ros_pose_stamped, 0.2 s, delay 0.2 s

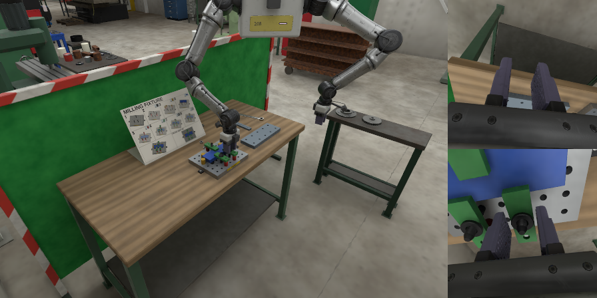R 384 -211 963, 0 0 -100, -73 69 0, 34. L 249 280 1040, 0 0 -100, 79 -62 0, 28. Base. Camera 1514 -259 1739, -82 1 -57, 2 100 -1
right_pose: {position: {x: 0.3839, y: -0.2106, z: 0.9628}, orientation: {x: -0.396, y: 0.918, z: 0.002, w: 0.001}}
right_gripper: {position: 0.0343}
left_pose: {position: {x: 0.2495, y: 0.2795, z: 1.0397}, orientation: {x: -0.899, y: -0.439, z: 0.001, w: 0.001}}
left_gripper: {position: 0.0280}
base: {forward: 0.0000, left: 0.0000, turn_left: 0.000}

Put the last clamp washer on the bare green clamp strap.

right_pose: {position: {x: 0.3839, y: -0.2105, z: 0.9758}, orientation: {x: -0.396, y: 0.918, z: 0.002, w: 0.001}}
left_pose: {position: {x: 0.2495, y: 0.2795, z: 1.0398}, orientation: {x: -0.899, y: -0.439, z: 0.001, w: 0.001}}
base: {forward: 0.0001, left: -0.0001, turn_left: 0.000}
